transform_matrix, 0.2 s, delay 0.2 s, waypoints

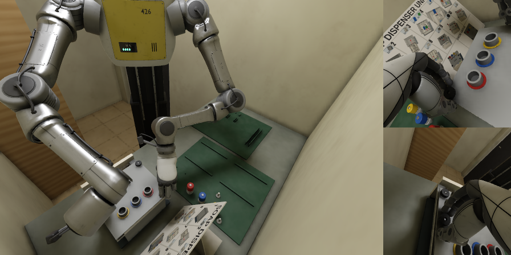R 631 -163 136, 1 0 -100, -95 -31 0, 33, tips 15 26 134, 26 75 135, 7 76 135, -11 43 71. L 580 51 133, 0 -1 -100, -100 0 0, 33, tips 15 -26 134, 26 -75 135, 7 -75 135, -11 -43 72. Base. Camera 924 49 752, -72 18 -67, 19 98 6
right matrix: 0.305 -0.952 0.005 0.631 -0.952 -0.305 -0.003 -0.163 0.004 -0.004 -1.000 0.136; gripper: 0.033; thumb: 0.015 0.026 0.134; index: 0.026 0.075 0.135; middle: 0.007 0.076 0.135; ring: -0.011 0.043 0.071
left matrix: -0.002 -1.000 0.002 0.580 -1.000 0.002 -0.005 0.051 0.005 -0.002 -1.000 0.133; gripper: 0.033; thumb: 0.015 -0.026 0.134; index: 0.026 -0.075 0.135; middle: 0.007 -0.075 0.135; ring: -0.011 -0.043 0.072
base: 0.000 0.000 0.000

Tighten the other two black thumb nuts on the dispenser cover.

right matrix: 0.301 -0.954 0.002 0.629 -0.954 -0.301 -0.003 -0.163 0.003 -0.001 -1.000 0.136; gripper: 0.021; thumb: 0.015 0.032 0.134; index: 0.026 0.068 0.135; middle: 0.007 0.069 0.135; ring: -0.011 0.044 0.071
left matrix: -0.008 -1.000 0.002 0.579 -1.000 0.008 -0.005 0.051 0.005 -0.002 -1.000 0.135; gripper: 0.018; thumb: 0.016 -0.033 0.134; index: 0.026 -0.068 0.135; middle: 0.007 -0.066 0.135
base: 0.000 0.000 0.001
